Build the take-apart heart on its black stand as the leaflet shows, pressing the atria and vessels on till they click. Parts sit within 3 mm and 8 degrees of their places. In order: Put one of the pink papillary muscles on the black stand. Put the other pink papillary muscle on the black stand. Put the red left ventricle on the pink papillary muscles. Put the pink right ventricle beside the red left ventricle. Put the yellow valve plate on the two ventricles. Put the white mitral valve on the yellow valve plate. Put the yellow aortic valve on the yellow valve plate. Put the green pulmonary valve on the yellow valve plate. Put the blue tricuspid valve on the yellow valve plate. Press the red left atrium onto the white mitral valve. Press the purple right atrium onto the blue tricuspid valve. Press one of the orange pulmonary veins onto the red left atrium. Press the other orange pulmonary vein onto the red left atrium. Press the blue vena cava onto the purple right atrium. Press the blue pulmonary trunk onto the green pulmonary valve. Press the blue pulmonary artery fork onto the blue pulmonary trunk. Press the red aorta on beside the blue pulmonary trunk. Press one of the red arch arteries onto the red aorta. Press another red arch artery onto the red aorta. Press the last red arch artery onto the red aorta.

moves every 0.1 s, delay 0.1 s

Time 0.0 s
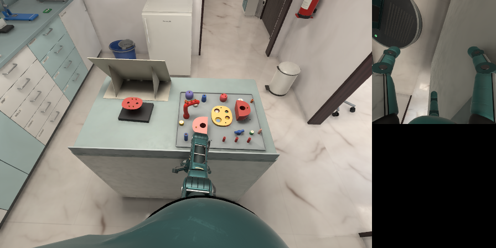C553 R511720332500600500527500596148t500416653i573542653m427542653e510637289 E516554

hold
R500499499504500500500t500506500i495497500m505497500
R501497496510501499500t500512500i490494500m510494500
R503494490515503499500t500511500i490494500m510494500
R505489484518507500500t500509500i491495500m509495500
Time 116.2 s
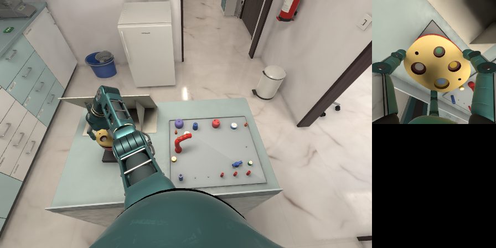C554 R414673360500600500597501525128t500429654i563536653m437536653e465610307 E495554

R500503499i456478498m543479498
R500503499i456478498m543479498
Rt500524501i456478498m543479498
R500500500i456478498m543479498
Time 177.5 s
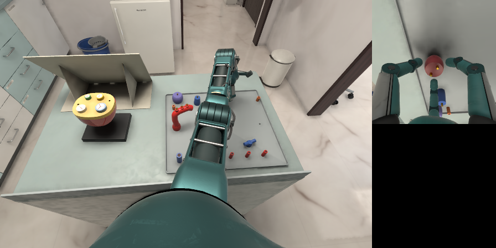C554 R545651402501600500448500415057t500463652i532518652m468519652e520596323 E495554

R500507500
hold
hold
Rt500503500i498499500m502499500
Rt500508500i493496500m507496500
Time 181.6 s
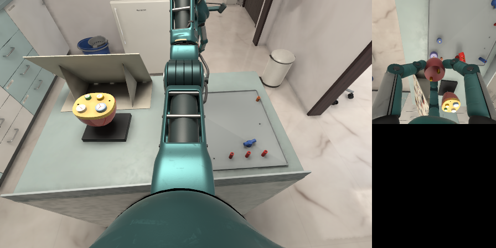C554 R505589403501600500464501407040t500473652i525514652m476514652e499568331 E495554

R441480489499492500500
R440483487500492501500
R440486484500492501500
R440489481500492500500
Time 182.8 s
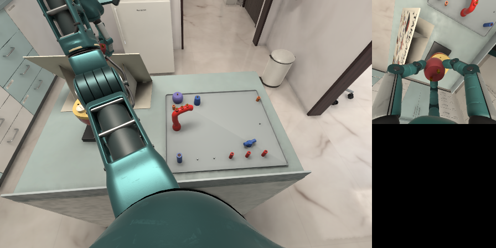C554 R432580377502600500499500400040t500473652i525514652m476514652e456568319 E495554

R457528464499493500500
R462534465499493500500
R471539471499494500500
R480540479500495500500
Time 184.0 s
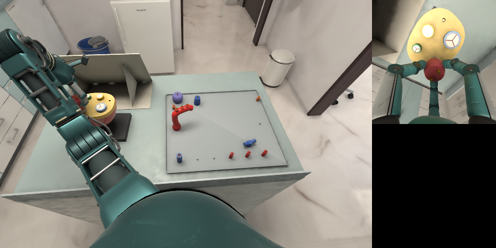C554 R407612355501600500514500401040t500473652i525514652m476514652e445597302 E495554

Ri468480479m531483481
R501502500i468480479m531483481
R501503500500500499500i468480479m531483481
R501503500i468480480m532483481
R500503500i468480480m532483481
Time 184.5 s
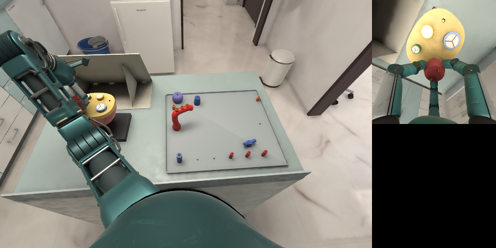C554 R408613355502600500514500401040t500473652i525514652m476514652e445597301 E495554

R500503500i468480480m532483481
R500503500i468480480m532483481
Ri468480480m532483481
Ri468480480m532483481
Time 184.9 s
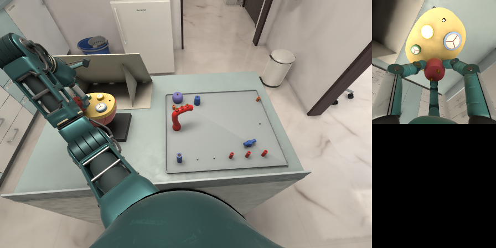C554 R408614355502600500514500401040t500473652i525514652m476514652e445598301 E495554

Ri468480480m532483481
Ri468480480m532483481
R500500500i468480480m532483481
R500502500i468480479m532483481
R500504500i469480479m532483481
R500505500i469480480m532483481
R500504500i469480480m532483481
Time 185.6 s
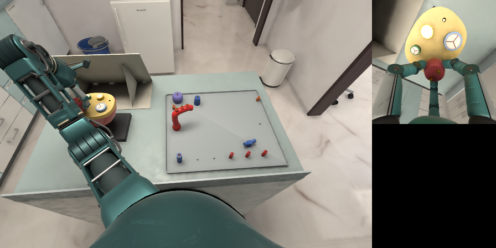C554 R408615355502600500514500401040t500473652i525514652m476514652e446598301 E495554

R501505500i469480480m532483481
R501504500i469480480m532483481
R501504500i469480480m532483481
Ri469480480m532483481
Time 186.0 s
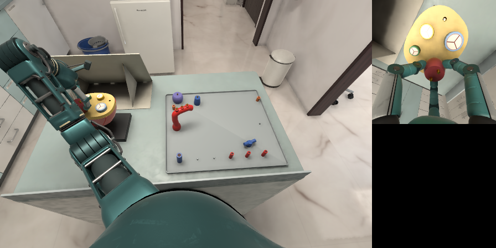C554 R408616355502600500514500401040t500473652i525514652m476514652e446599301 E495554

Ri469480480m532483481
Ri469480480m532483481
R500503500i469480480m532483481
R500502500i469480480m532483481
R500501500t500519492i475484486m525487487
Rt500507498i491494497m509495497
Rt500499500i501500500m499500500
R501501500t500499500
Rt500498500i501501500m499501500
Rt500498500i501501500m499501500
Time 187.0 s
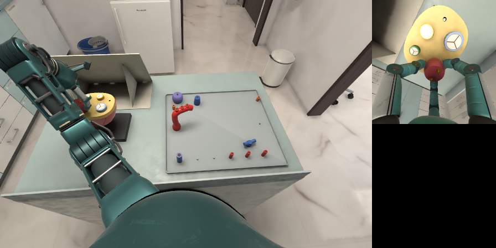C554 R408616355502600500514500401044t500471652i527515652m474515652e446599301 E495554

Rt500495500i504502500m496502500
R500500500t500495500i504502500m496502500
hold
hold
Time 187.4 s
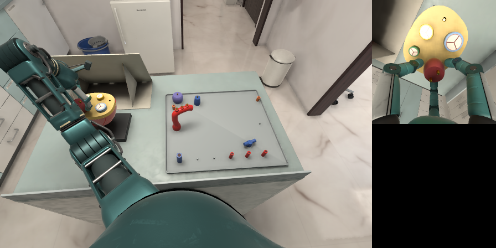C554 R408617355502600500514500401053t500465652i530517652m470517652e446600301 E495554

hold
hold
R500492500
R501484500t500497500i502501500m498501500
R503476500t500496500i503502500m496502500
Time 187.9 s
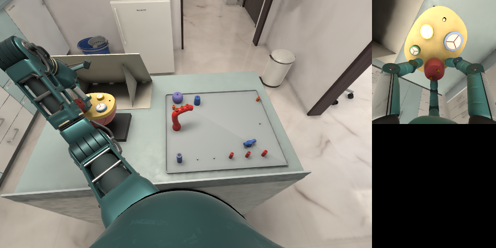C554 R408614355502600500514500401055t500464652i531518652m469518652e446599301 E495554

R508474499i503502500
R524480500501501500500t500498500m498501500
R542488502502502501500
R554493510503504502500
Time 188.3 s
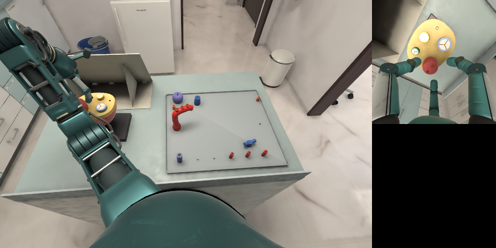C554 R415606355502600501513501401062t500461652i534520652m466520653e446595303 E495554

R557492520503507503500
R554491527502514502500
R550493530501519500500
R546508521501521500500
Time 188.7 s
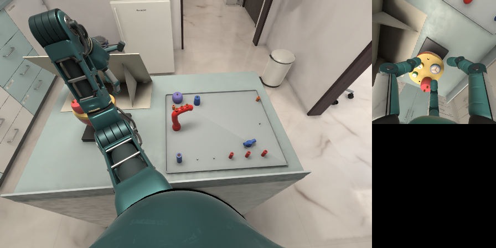C554 R437602364498600505499505400063t500460652i534520653m466520653e457600310 E495554

R546525512502520500500
R546534512501514500500
R548535518500507500500
R547534525499503500500
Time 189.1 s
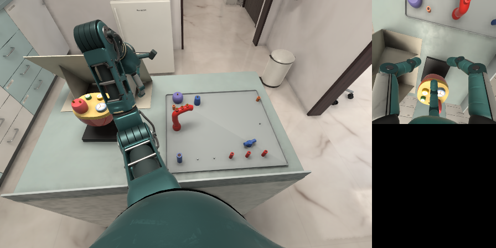C554 R457612371499600507475506403063t500460652i534520653m466520653e468606312 E495554

R545533530499502500500
R542531535
R540531536500501500500
R537529536
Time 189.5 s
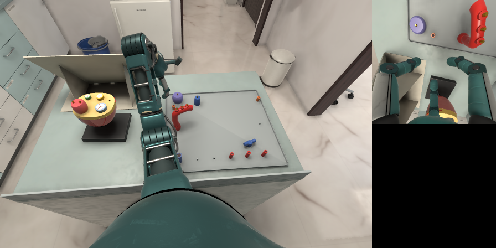C554 R473624382499600505473505404063t500460652i534520653m466520653e481611314 E495554

R533528534
R526526530
R519523524
R513520518
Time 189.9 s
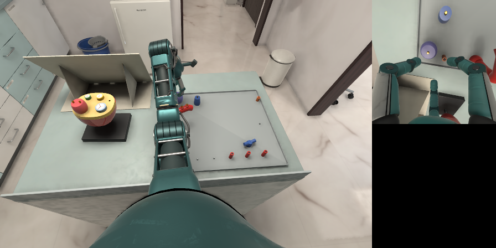C554 R488638397499600504472504404063t500460652i534520653m466520653e490609317 E495554

R509517513
R504510507
hold
hold
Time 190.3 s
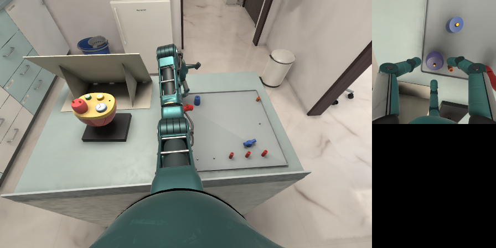C554 R491643401499600505472505404063t500460652i534520653m466520653e493607319 E495554

hold
hold
hold
R500506500
R500513500500501499500
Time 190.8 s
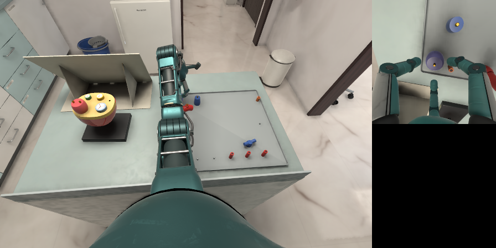C554 R491644401500600506472505404063t500460652i534520652m466520653e493607319 E495554

R500518500
R500519501
R500518500499500500500
R500514500
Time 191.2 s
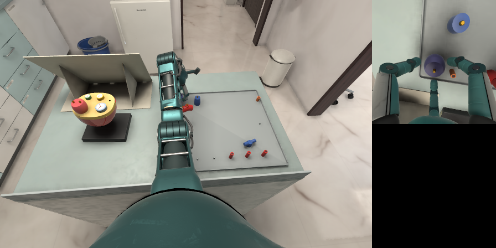C554 R491651401500600505471505404063t500460652i534520653m466520653e493609318 E495554

R500507500
hold
hold
Rt500503500i498499500m503499500
Rt500508500i493496500m507496500
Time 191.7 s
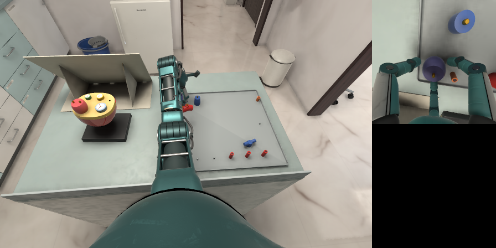C554 R491654401500600505471504404063t500460652i534520653m466520653e493609317 E495554

Rt500512500i490494500m511494500
Rt500512500i490494500m511494500
Rt500502500i498499500m501499500
Rt500509496i487492494m513493494
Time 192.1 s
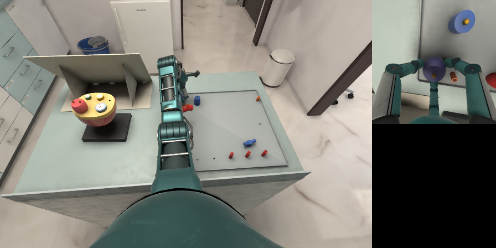C554 R491654401500600505471505404047t500469653i528516653m472516653e493609317 E495554

Rt500519491i475485486m525485486
Rt500526487i467481480m533481480
hold
Ri469482482
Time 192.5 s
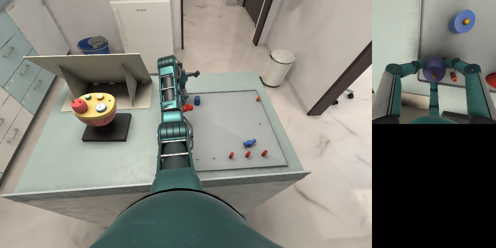C554 R491654401500600504471504404044t500470652i527515652m473515652e493609317 E495554

Rt500524489
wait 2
R500495500
R500490500
R500486500
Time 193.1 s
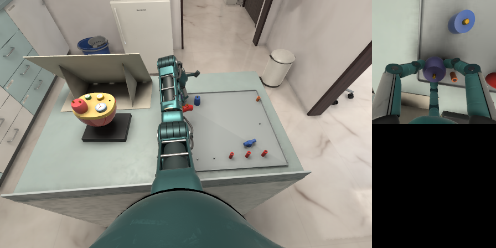C554 R491653401500600504471504404044t500471651i527515652m473515652e493609317 E495554

R500486500
R500491500
hold
hold
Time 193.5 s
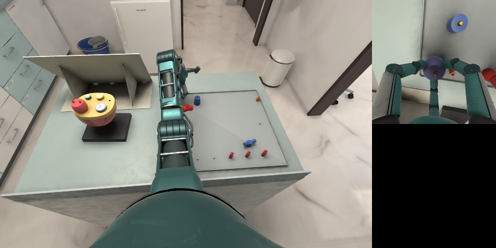C554 R491648401500600505471505404042t500472651i525515651m474515652e493608318 E495554

hold
R496493496
R491486490
R484481483
R479479478
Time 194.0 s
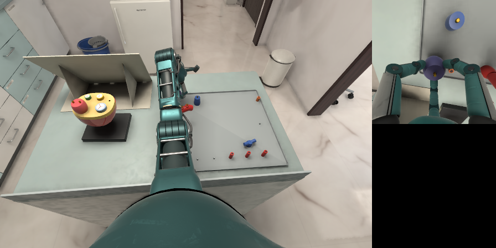C554 R490646400500600505471505404042t500472651i525515651m474515652e492609317 E495554

R472477473t500522490i470484483
R467475468
R462473465i470484483
R458472463i470484483m532482480
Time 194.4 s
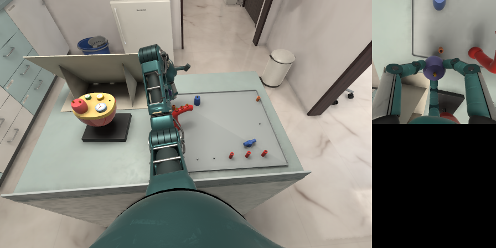C554 R479636389500600505471505404042t500472651i525515651m474515652e486613313 E495554

R455471464498500499500i470484483
R454469466i470484483
R453467470498499500500i470484483
R453465475497498500500i470485483
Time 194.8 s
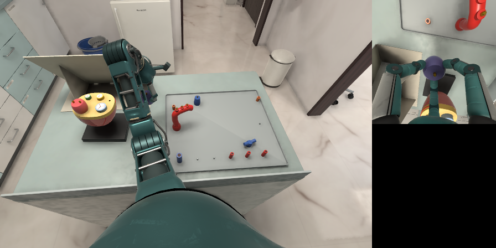C554 R461624374501600505471505404042t500472651i525515651m474515652e474613310 E495554

R451463483497493499500i470485483
R451464488496488499500i470485483
R453475484496482499500i470485483
R458488478497477500500i470485483
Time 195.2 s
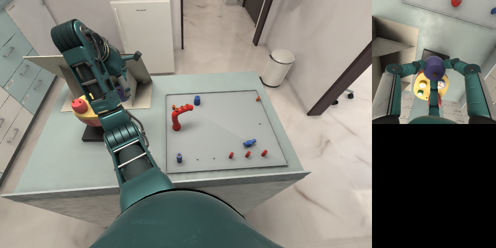C554 R443611366502600502478502402042t500472651i525515651m474515652e460601311 E495554

R466499477497478500500i470485483
R476504482497482500500i470485483
R487510490497489500500i469485483
R496513497i469485483
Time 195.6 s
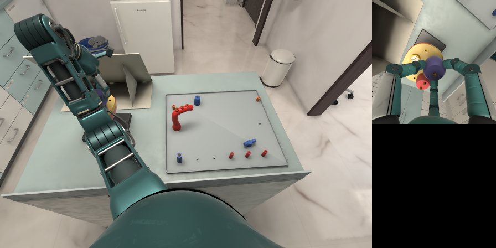C554 R426607357503600497510497401042t500472651i525515651m474515652e453599307 E495554

R500509501i469485483
R501503501i469485483
Ri469485483
Ri469485483
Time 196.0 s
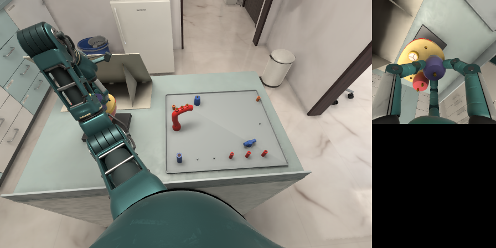C554 R425611356503600496514495401042t500472651i525515651m474515652e453601306 E495554

Ri469485483
R500501500i469486483
R501502500i469486483
R501502500i469486483
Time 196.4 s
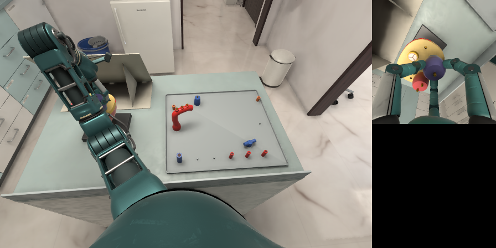C554 R425611356503600496514495401042t500472651i525515651m474515652e453601306 E495554

R500502500i469486483m532482480
R500503500i469486483
R500504500i469486483
Ri469486483
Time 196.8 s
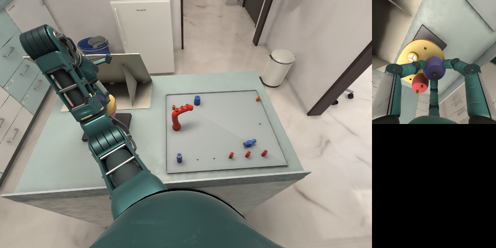C554 R425612356503600496514495401042t500472651i525515651m474515652e454602306 E495554

Ri469486483
Ri469486483
Ri469486483
Ri469486483
R500502500i469486483
R500504500i469486483
R500505499i469486483
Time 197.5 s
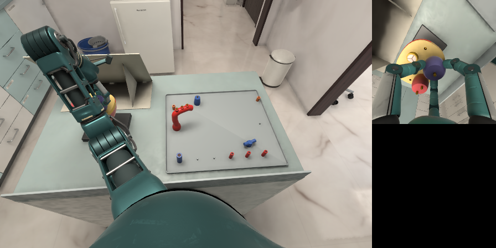C554 R425613356503600496514495401042t500472651i525515651m474515652e454602306 E495554

R500504500i469487483
R500504500i469487483
R500504500i469487483
Ri469487483m532482480
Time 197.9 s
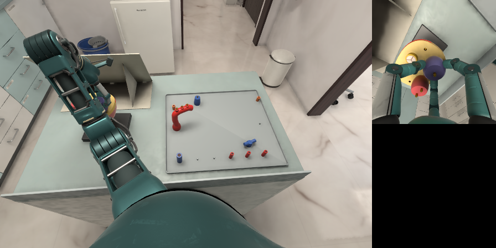C554 R425615356503600496514496401042t500472651i525515651m474515652e454604305 E495554

R500503500i469487483m533481480
Ri469487483
Ri469487484
Ri469487484
R500502500i469487484
R500501500t500517493i476490489m526485486
R500500500t500506498i491496497m509495497
Rt500499500i500500501m499500500
Rt500499500i501500500
Rt500498500i501501500m499501500
R500501500t500498500i502501500m499501500
